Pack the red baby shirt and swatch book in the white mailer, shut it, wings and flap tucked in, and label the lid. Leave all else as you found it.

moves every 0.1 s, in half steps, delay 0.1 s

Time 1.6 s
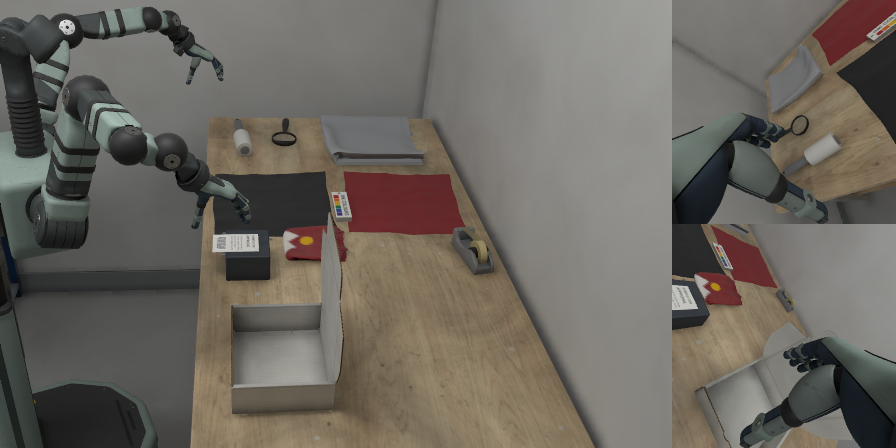C533 R455707563499600501590501544081t513490603i518589604m503590605r489590602e387657590 L417721774499600499410499456081t513510603i518411604m503411605r489410602e334673726

R498458499e502458501 L498456499e502458499
R498458499e502458501 L497456497e502458501
R498458499e502458501 L499456496e502460501
R498456499e502458499 L498456499e504460501
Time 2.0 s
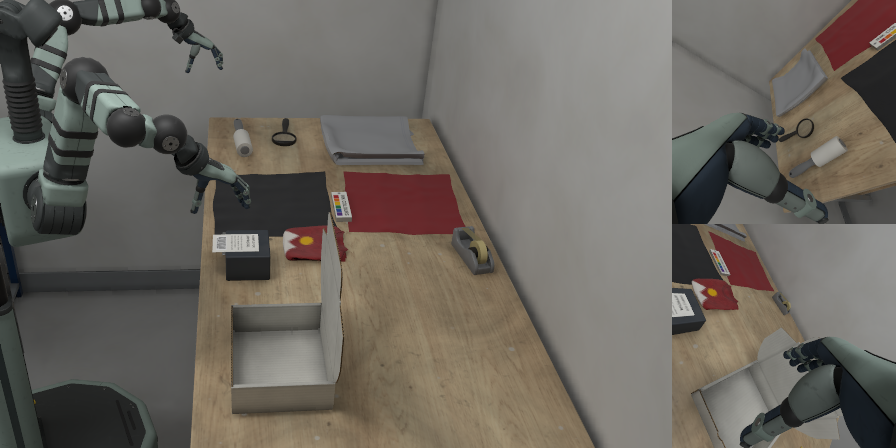C533 R454698564499600501590501544081t513490603i518589604m503590605r489590602e387648590 L417712774499600499410499456081t513510603i518411604m503411605r489410602e334664726

R498460499e502460501 L498460501e504460501
R498470499e507460504 L498470499e501462504
R498484499e508474506 L498482499e501476504
R499494498
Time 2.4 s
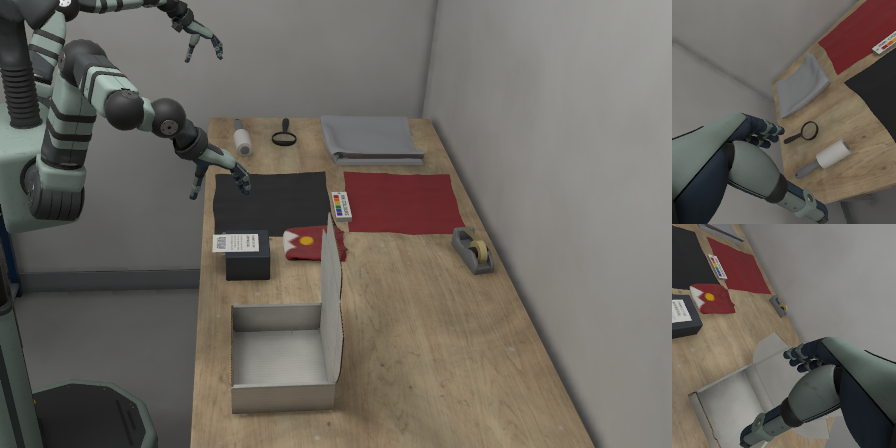C533 R454691563499600501590501544081t513490603i518589604m503590605r489590602e387638591 L417704774499600499410499456081t513510603i518411604m503411605r489410602e334654726

hold
hold
L499496496
hold
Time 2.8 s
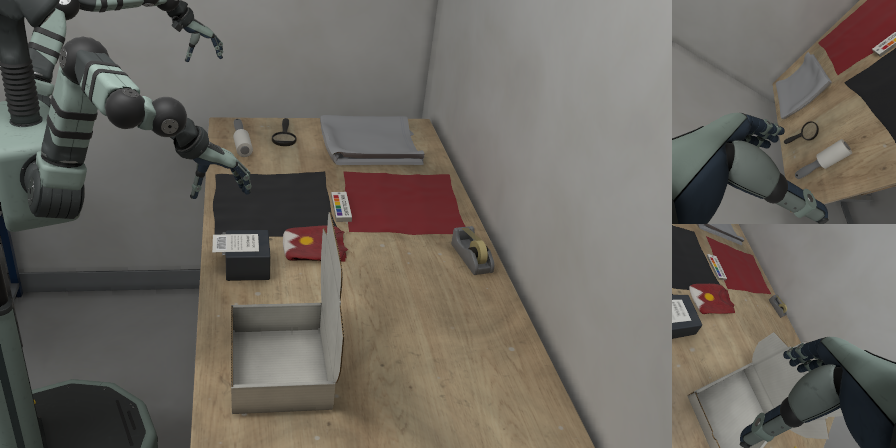C533 R455691564499600501590501544081t513490603i518589604m503590605r489590602e388638591 L417704775499600499410499456081t513510603i518411604m503411605r489410602e334654726

B502500499
R498498499 B508501495
B519501489
B530502483
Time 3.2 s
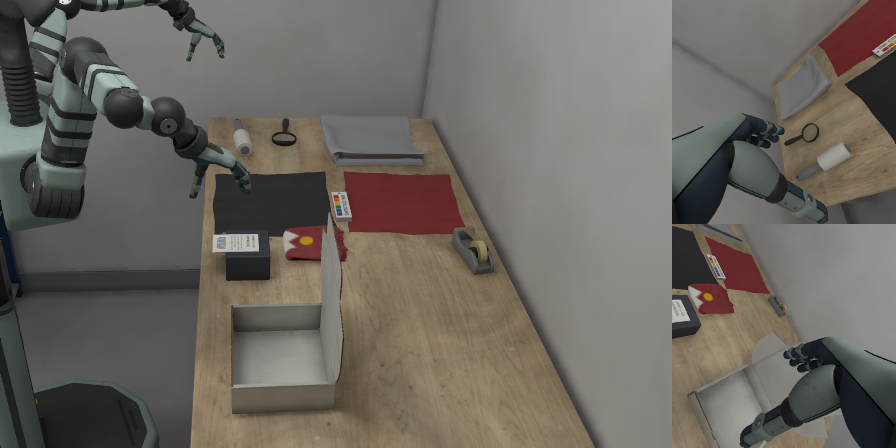C533 R455690563500600501590500543081t513490603i518589604m503590605r489590602e388638591 L419704774500600500410500456081t513510603i518411604m503411605r489410602e336654727

B540502478
L509504504 B546502474
B549502472
B549503471
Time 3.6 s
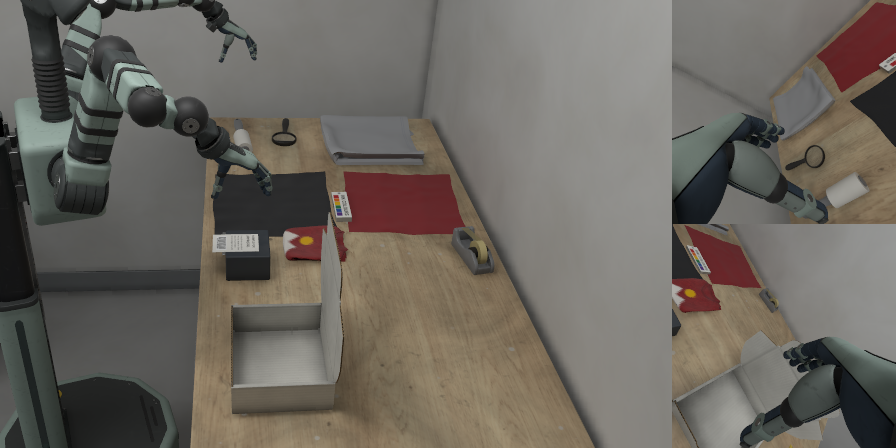C533 R467691563499600501593501537081t513490603i518589604m503590605r489590602e400638595 L446705777499600499407499463081t513510603i518411604m503411605r489410602e356654734

B547503473
B542502476
B534501481
B524501486
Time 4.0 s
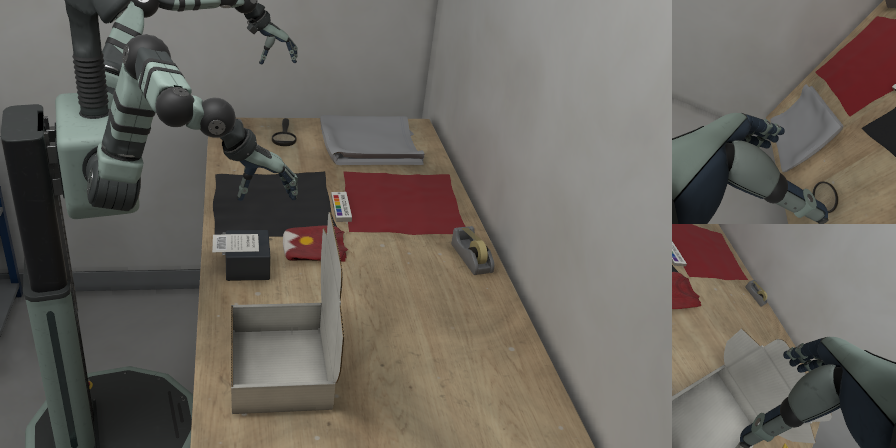C533 R480691562499600501596501529081t513490603i518589604m503590605r489590602e417638599 L476704776499600500404499470081t513510603i518411604m503411605r489410602e386654741

B512501492
hold
hold
hold
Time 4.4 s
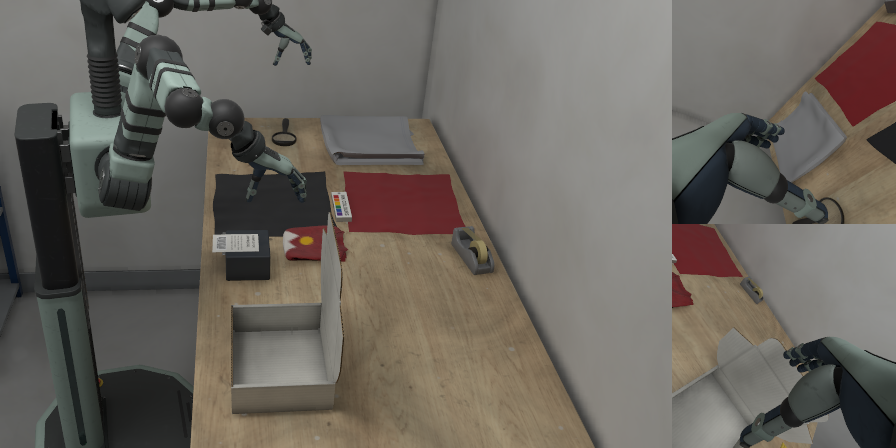C533 R481690561499600501596500528081t513490603i518589604m503590605r489590602e419638599 L480704775499600500404499472081t513510603i518411604m503411605r489410602e390653742

hold
hold
hold
hold
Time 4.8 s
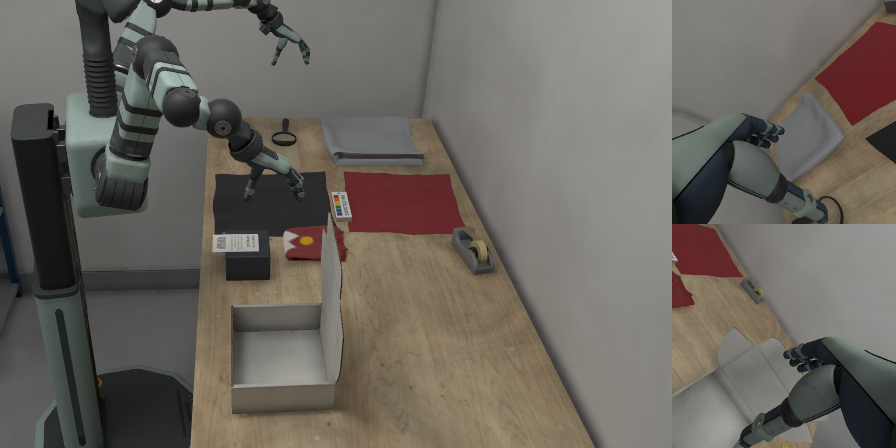C533 R481691561499600501596501528081t513490603i518589604m503590605r489590602e420638599 L481705775499600499404499472081t513510603i518411604m503411605r489410602e391654742

hold
hold
hold
Lt501500500i500499500
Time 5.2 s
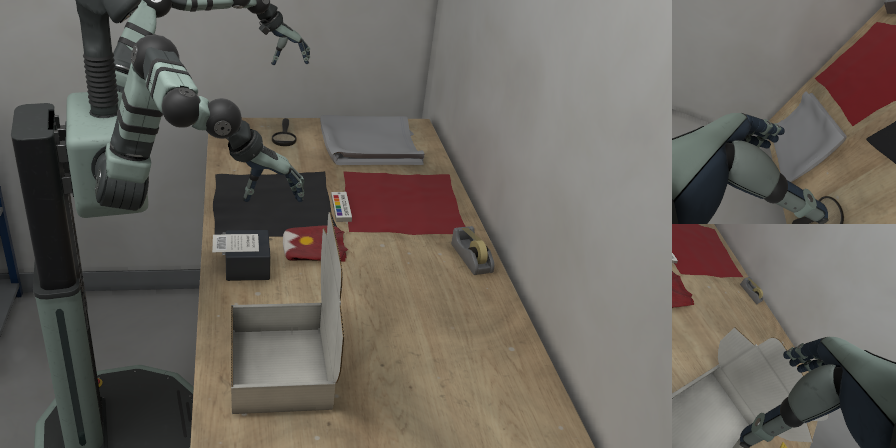C533 R481690561499600501596500528081t513490603i518589604m503590605r489590602e420638599 L480704775499600500404499472081t513510603i518411604m503411605r489410602e390654742

Lt517490502i501494498m500497500r500499500
Lt542465496i502486493m500488497r499493498
Lt549440481i504475483m500473491r498487494
Lt528426465i504476482m500468484r497477487
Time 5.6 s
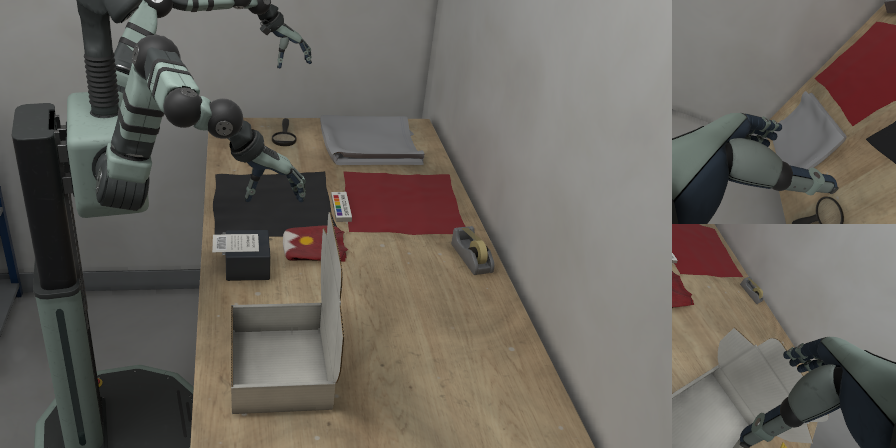C533 R481691561499600501596501528081t513490603i518589604m503590605r489590602e420638599 L481704775499600500404499472071t554480600i520397597m503397603r489403600e390654742

Lt495434463i502485487m500476484r497477484
Lt482459476
Lt483481489i500498497m500495495r499492492
Li501497497
